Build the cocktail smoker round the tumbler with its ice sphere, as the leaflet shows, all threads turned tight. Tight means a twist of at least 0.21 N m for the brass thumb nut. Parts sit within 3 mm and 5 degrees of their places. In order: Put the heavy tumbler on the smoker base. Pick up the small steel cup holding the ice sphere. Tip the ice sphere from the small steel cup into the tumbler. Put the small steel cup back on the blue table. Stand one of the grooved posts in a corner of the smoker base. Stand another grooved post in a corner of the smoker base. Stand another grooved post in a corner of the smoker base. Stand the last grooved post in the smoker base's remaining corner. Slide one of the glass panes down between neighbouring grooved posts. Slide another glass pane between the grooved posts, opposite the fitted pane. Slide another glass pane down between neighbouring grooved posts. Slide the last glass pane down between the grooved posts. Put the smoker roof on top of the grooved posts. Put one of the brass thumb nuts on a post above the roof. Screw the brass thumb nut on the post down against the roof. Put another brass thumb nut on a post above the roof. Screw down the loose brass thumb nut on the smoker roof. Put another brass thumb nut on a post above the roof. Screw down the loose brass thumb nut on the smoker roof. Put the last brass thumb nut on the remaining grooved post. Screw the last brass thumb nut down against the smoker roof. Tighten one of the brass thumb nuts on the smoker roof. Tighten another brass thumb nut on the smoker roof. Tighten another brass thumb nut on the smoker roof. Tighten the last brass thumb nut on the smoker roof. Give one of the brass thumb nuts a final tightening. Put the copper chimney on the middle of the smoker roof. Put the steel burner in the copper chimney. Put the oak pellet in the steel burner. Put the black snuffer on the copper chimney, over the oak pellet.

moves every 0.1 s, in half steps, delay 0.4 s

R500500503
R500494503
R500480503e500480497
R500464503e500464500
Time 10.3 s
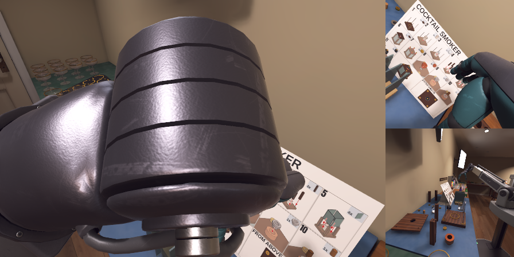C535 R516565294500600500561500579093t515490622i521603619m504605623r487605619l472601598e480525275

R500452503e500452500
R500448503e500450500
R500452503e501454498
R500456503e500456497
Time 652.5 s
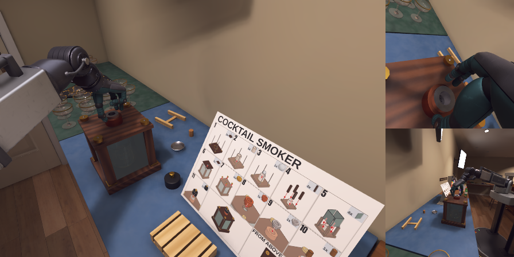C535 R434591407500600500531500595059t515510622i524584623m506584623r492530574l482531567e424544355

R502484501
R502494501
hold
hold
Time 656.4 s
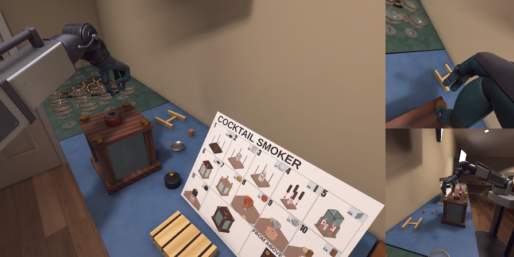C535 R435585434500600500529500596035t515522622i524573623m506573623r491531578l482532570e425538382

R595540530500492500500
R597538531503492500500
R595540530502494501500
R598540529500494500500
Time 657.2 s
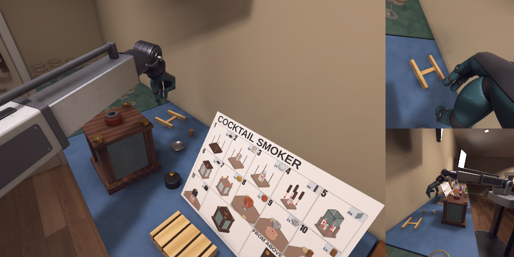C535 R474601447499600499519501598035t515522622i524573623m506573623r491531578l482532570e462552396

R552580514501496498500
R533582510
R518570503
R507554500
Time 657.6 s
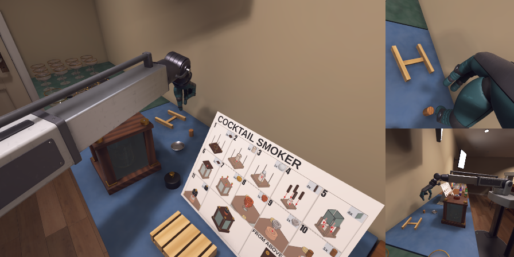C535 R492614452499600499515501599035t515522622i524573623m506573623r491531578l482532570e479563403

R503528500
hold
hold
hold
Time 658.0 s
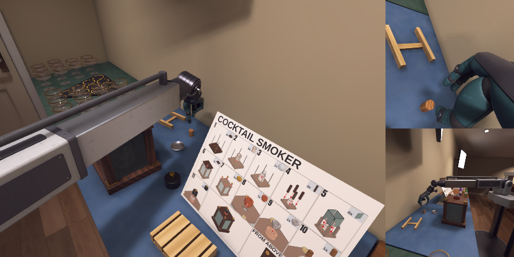C535 R496630454500600500513500599035t515522622i524573623m506573623r491531578l482532570e483576404

hold
hold
R500498500
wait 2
R501500498
hold
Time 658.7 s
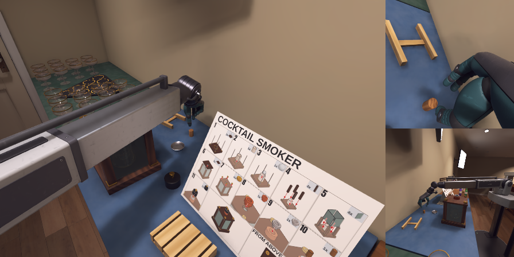C535 R496631454500600500513500599035t515522622i524573623m506573623r491531578l482532570e483577404

R501508498
R503524500
R503538500
R503548500
R503546500
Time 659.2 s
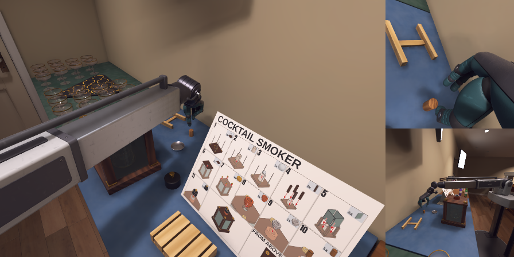C535 R496631454500600500513500599035t515522622i524573623m506573623r491531578l482532570e483578404

R503534500
R501522498
R501508498
hold
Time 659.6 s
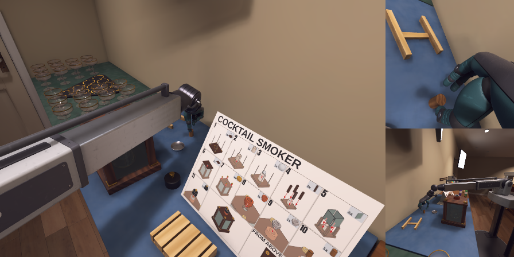C535 R497640454500600500513500599035t515522622i524573623m506573623r491531578l482532570e484586405

hold
Rt500503500i500496500m500497500
Rt500504500i500495500m500496500
Ri500495500m500496500
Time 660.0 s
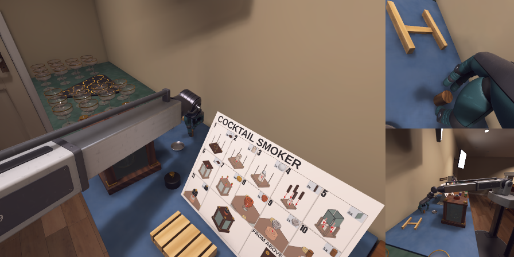C535 R497643454500600500513500599035t515522622i524573623m506573623r491531578l482532570e484589405

Rt500504500i500495500m500496500
Rt500503500i500495500m500496500
Rt500503500i500495499m500496500
Rt500504500i500494499m500496500
Rm500496500
Rt500504500i500498500m500496500
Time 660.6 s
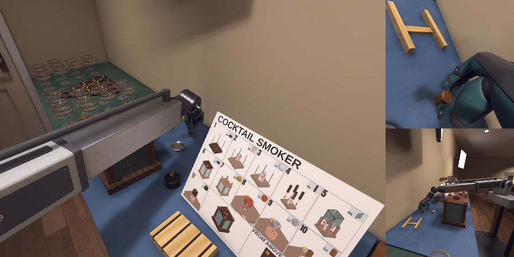C535 R497643454500600500513500599025t515527622i524566623m506568623r491531578l482532570e484588405

Rt500499500i500503500m500496500
Rm500498500
Rt500505499i499500500m500499499
Rt501511497i499496499m500498498r500499496l501500497
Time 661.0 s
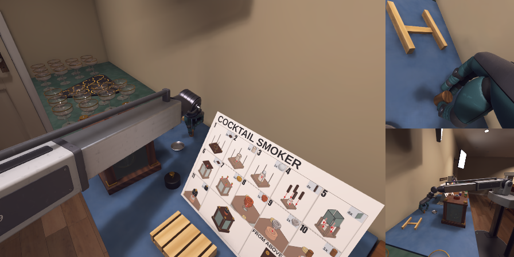C535 R497643454500600500513500599017t515530622i524561622m506563623r491531578l482532570e484588405

Rt500507498i499498499m500499499l502499496
R501488498t500505499i500498500m500496499r500499496
R501468498t500505499i500497500m500495499r500499496l501499496
R501444498t500506498i500496499r500499496l501499496
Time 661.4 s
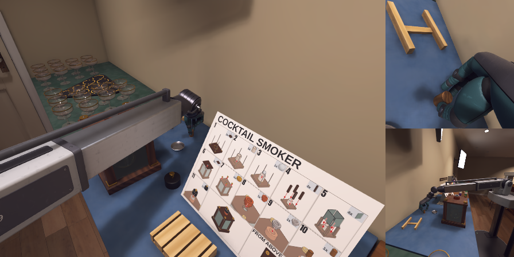C535 R497643454500600500513500599017t515531622i524563623m506562623r491531578l482532570e484588405

R500424497t500508498i499496499r500499496
R495410494t500509497m499494498r500499496l501500496
R487404488r500499496
R475406481500502500500r500499496l501500497
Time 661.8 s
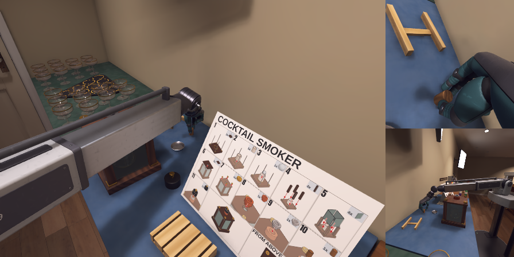C535 R497639454500600500513500599015t515532622i524562623m507562623r492530573l483531565e483583404

R462410471500504500500t501510497i499495499m500494498r500499496l501500497
R450420460499504502500t501511496m500493497r500500496
R442434454499504502500
R434442448500506500500r500500497l500501499
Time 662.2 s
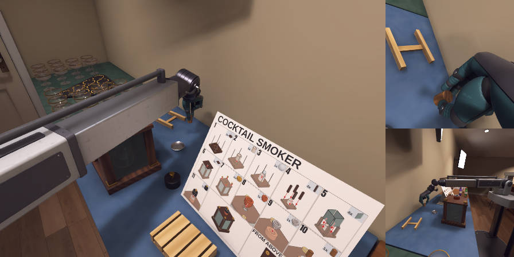C535 R494619452501600500514500599014t515532622i523561622m506562623r492529569l483530560e480565402

R431450445500506500500r500500497
R430454444499506502500
R428456446499506502500
R427456444499506502500
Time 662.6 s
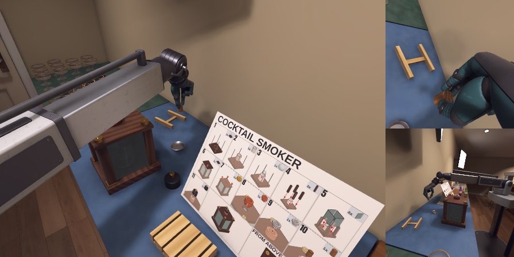C535 R483603443500600500517500599014t515533621i523561623m506562623r492528566l483530557e467552392

R427456444499504502500
R430456444499504502500
R430456444499506502500
R430456444500506500500t500511497
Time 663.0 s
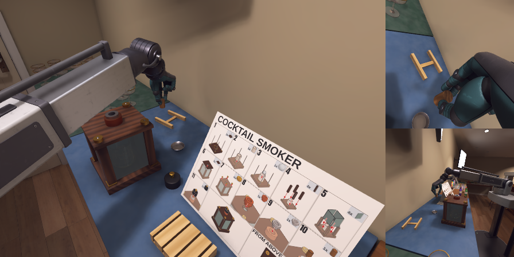C535 R467592431501600500522500598014t516533621i523561623m506561623r492528564l483531556e451544379

R428456446500506500500
R431464445499506502500
R437478450499504502500
R452502464499502502500
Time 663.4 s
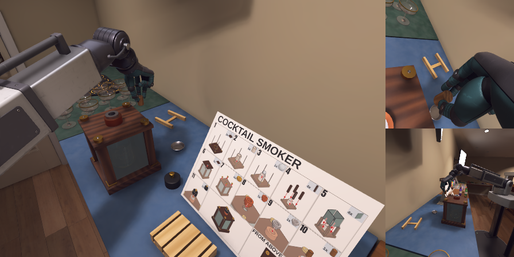C535 R450582419500600500526500597014t516533621i523561623m506561623r492528564l483531556e436536366

R476528482499502502500
R495532494
R503516500
hold
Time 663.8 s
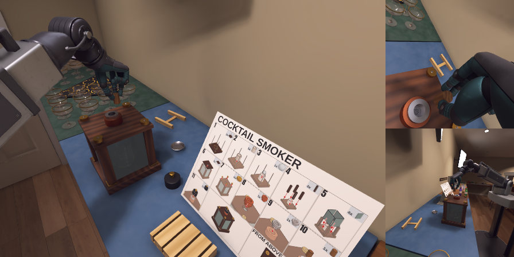C535 R436576408501600500530499595014t515532622i523561623m506561623r492528564l483531556e423533356

hold
R503500500
hold
hold
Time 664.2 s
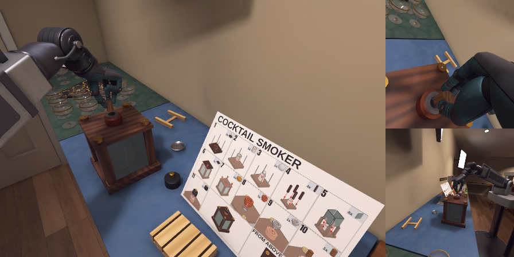C535 R433581406500600500530500595014t515532622i523561623m506561623r492528564l483531556e422537355

R504502501
Rt499511496i500495499
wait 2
R503502500
R504508498
R504510498
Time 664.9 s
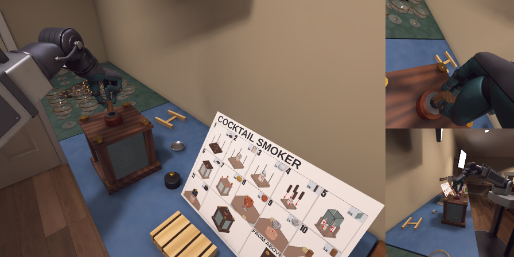C535 R434581406500600500530500595014t515532622i524561623m506562623r492528564l483531556e422537355

R504510501
R504512501
R503512500t502512496i499497499m500492497
R503510500
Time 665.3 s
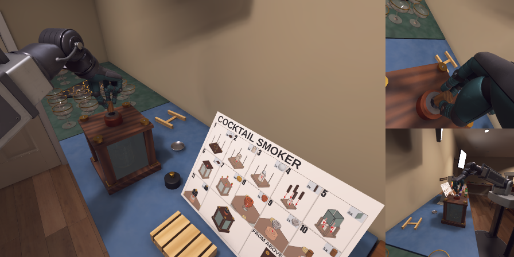C535 R434582406500600500530500595013t514532622i524560622m506562623r492528564l483531556e422538355

R503510500
R503512500
R503512500
R503512500
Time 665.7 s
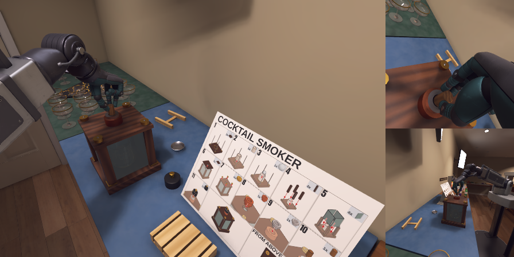C535 R434585406500600500530500595014t514532622i524560622m506562623r492528564l483531556e422540355

R503510500
R503510500
hold
R503500500
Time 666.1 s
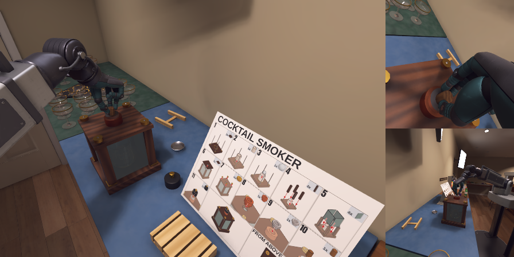C535 R434587406500600500530500595014t515532622i524561622m506562623r492528564l483531556e422542355

hold
hold
hold
hold
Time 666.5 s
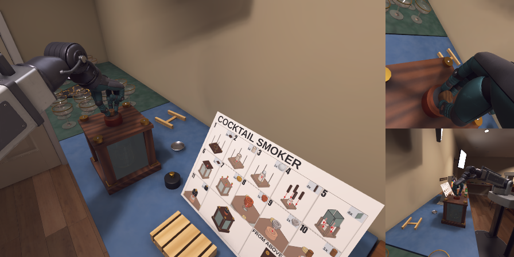C535 R434589406500600500530500595014t515533622i524561622m506562623r492528564l483531556e422543355

hold
Rt501511497
R504500501t501505499i500498500m500496499r500500499
Rt500499500i500501500m500501500r499500500
Rr499500500
Ri500501500r500500499
Rt500499500i500502500m500501500r501500500
Rt500498500i500504500m500502500
Rt500494500i500505500m500506500r500500501l500500501
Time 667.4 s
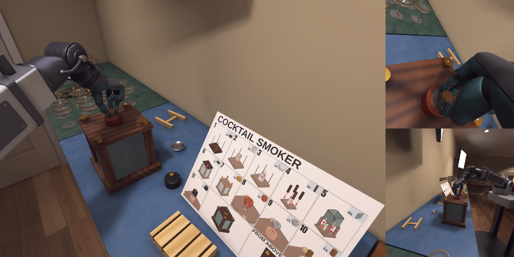C535 R434589406500600500530500595016t515531622i524562623m506563623r492528565l483531557e422543355

Rt500490500i500509500m500510500r499500503l500500506
Rt500489500i500507500m500508500r499502507l500499508
Rt500495500m500504500r499501507l500500506
Rt500499500l500500506
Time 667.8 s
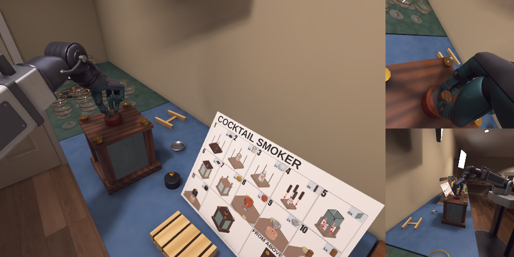C535 R434589406500600500530500595021t515530622i524566623m506565623r493528565l483531557e422543355

Rt500502500r500501503l500502507
Rr500501503
Rr500501503l500502505
Rr499501503
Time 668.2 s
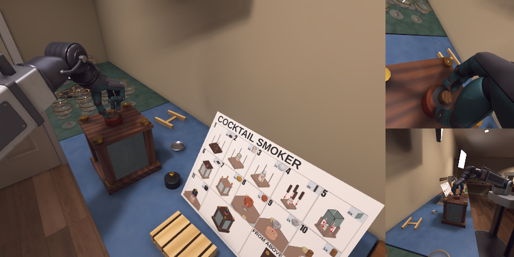C535 R434589406500600500530500595037t515521622i524572623m506573623r492529573l483531564e422543355

hold
hold
R503486500t500497501i500503500m500503500
R506464499t500493501i500507500m500507500
R528464489500502500500t500490500i500510500m500510500
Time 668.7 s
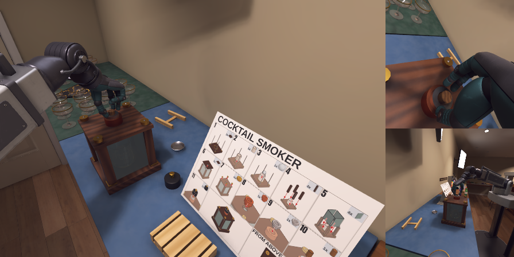C535 R434589406500600500530500595035t515522622i524573623m506573623r491531578l482532570e422543355

R562486472500506500500t500489500i500511500m500511500
R586508460500510500500t500488499i500511499m500511499
R597520455500510500500t500491500i500509499m500509500
R598524457500510500500
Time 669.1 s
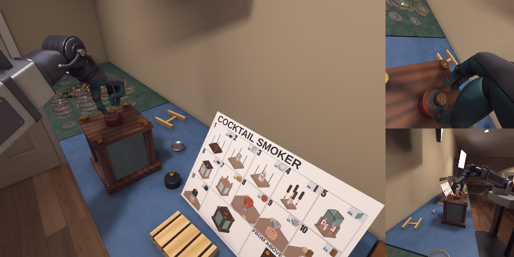C535 R436583405500600500531500595047t515517623i524579623m506579623r491531579l482532570e424538354

R599524455500510500500
R598528457500510500500
R598532457498510499500
R586548462498510499500
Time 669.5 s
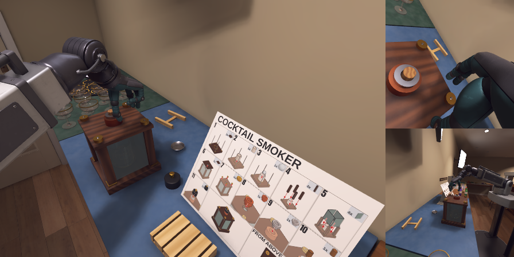C535 R456587396500600500538500593070t515505622i524590623m506590623r491531579l482532570e438541347

R566572470500508500500
R540592483
R520604493500502497500
R506604499
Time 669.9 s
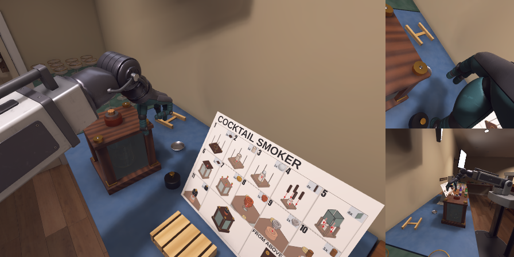C535 R476594387499600500544500590071t515505622i524591622m506591623r491531579l482532570e453547340

R502598501
R500582500
R500562500
R502538501
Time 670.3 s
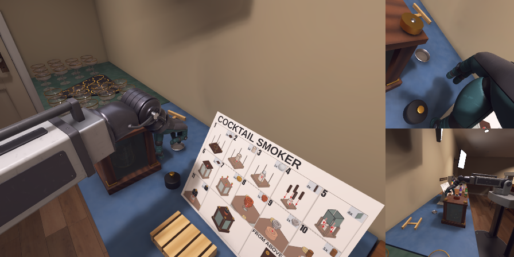C535 R481616384500600500546500589071t515505622i524591622m506591623r491531579l482533570e456565338

R502516501
hold
hold
hold
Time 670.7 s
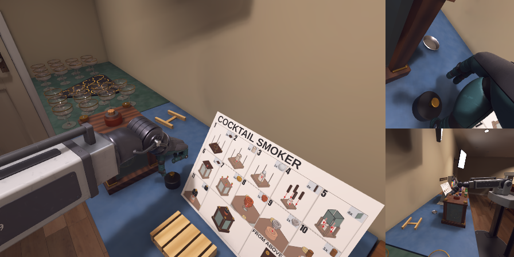C535 R481630384500600500546500589072t515505622i524591622m506591623r491531579l482533570e456576338

hold
R501520498
R500540497
R501552498
R502552501
R502544501
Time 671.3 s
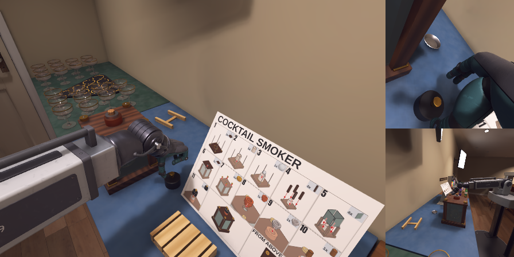C535 R481631384500600500546500589072t515505622i524591622m506591623r491531579l482533570e456578338

R501532498
R501516498
hold
R502500501
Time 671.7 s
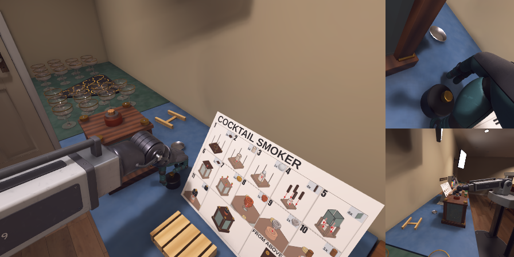C535 R481642384500600500546500589072t515505622i524591622m506591623r491531579l482533570e456586338

hold
Rt500503500i500495501m500499500
Rt500506500i500492501m500496500
hold
Ri500497500m500495500
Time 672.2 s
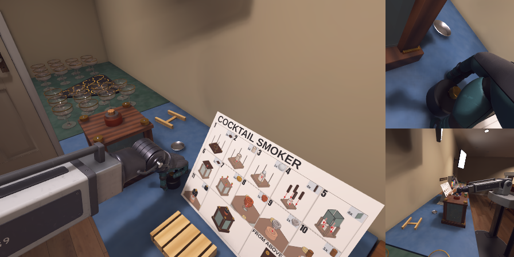C535 R481645384500600500546500589072t515505622i524591622m506591623r491531579l482533570e456588338

Ri500498500m500495500
Rm500495500
Rt500501500i500498500m500495500
Rt500503500m500495500
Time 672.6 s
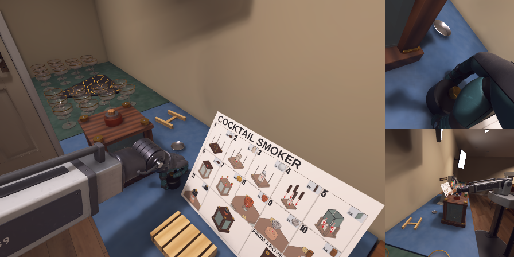C535 R481645384500600500546500589060t515510622i524584623m506587623r491531579l482533570e456588338

Rt500504500m500494500
Ri500499500m500494500
Rt500500499i500499500m500499500
Rt500499500
